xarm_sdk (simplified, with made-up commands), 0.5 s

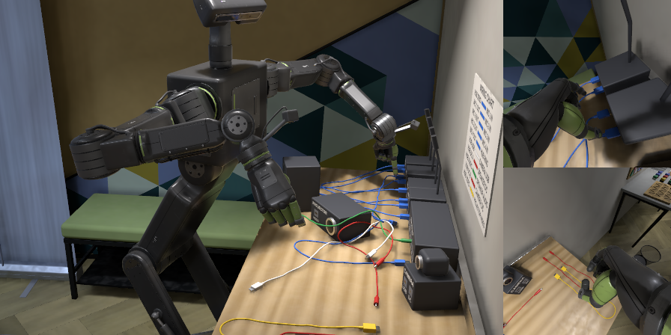R 424 -392 289, 28 46 -84, 60 -77 -22, 8, tips 18 31 106, 18 64 108, 6 44 74, -10 40 66, -21 39 60. L 390 570 75, 21 11 -97, 38 -92 -3, 56, tips 15 1 125, 15 -96 126, 6 -44 74, -10 -40 66, -21 -39 59. Base. Camera 823 -1386 794, -43 84 -35, 89 45 0
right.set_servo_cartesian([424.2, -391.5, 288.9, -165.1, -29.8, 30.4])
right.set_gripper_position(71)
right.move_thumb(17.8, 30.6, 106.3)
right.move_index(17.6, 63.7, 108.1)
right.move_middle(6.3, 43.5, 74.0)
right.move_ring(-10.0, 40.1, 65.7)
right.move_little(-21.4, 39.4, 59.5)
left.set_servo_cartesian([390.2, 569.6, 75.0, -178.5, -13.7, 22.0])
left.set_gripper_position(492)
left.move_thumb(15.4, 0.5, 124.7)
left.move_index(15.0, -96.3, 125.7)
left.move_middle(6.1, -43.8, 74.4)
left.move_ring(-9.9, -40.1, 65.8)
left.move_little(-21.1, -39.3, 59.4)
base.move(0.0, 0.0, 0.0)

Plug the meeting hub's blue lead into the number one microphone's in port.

right.set_servo_cartesian([423.6, -391.3, 289.2, -165.1, -29.8, 30.4])
right.set_gripper_position(69)
right.move_thumb(17.7, 30.8, 106.3)
right.move_index(17.5, 63.4, 108.1)
right.move_middle(6.2, 43.7, 74.3)
right.move_ring(-10.2, 39.8, 65.9)
right.move_little(-20.7, 39.5, 58.8)
left.set_servo_cartesian([393.3, 564.8, 58.5, -178.9, -19.1, 15.2])
left.set_gripper_position(242)
left.move_thumb(16.5, -18.7, 106.7)
left.move_index(16.1, -74.3, 107.7)
left.move_middle(6.1, -44.0, 74.2)
left.move_ring(-9.9, -40.2, 65.7)
left.move_little(-20.8, -39.3, 59.2)
base.move(0.1, 0.0, 0.0)
